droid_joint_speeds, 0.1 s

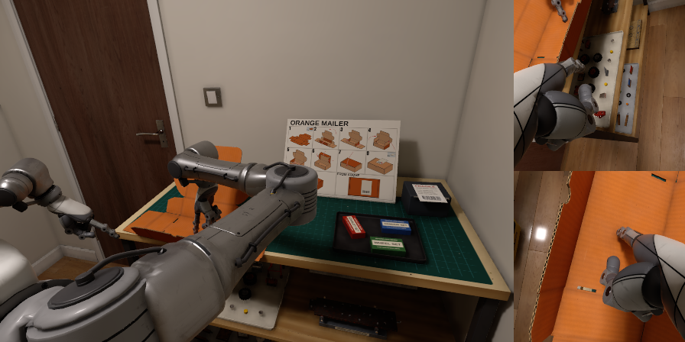R joints 79 36 -71 96 85 -92 10, 609 -82 903, -27 -57 -77, 34 69 -63, 0, tips 29 90 94, 31 161 97, 6 44 69, -10 41 63. L joints 25 72 -19 142 79 -84 13, 448 292 917, -15 20 -97, -60 76 25, 0, tips 29 -91 94, 29 -155 104, 5 -43 69, -11 -41 64. Torso joints 663. Base. Camera -42 -444 1419, 86 30 -41, 30 -95 -7

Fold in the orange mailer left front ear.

[0.00, 0.00, 0.00, 0.00, 0.00, 0.00, 0.01, 1.00, 0.000, 0.000, 0.000, -0.012, 0.004, -0.006, 0.000, 0.000, 0.000, 0.000, 0.000, 0.000, -0.01, 0.01, 0.01, 0.00, 0.00, 0.01, 0.00, 1.00, 0.000, 0.000, 0.000, 0.000, 0.000, 0.000, 0.000, 0.000, 0.000, 0.000, 0.000, 0.000, 0.000, 0.000, 0.000, 0.00]
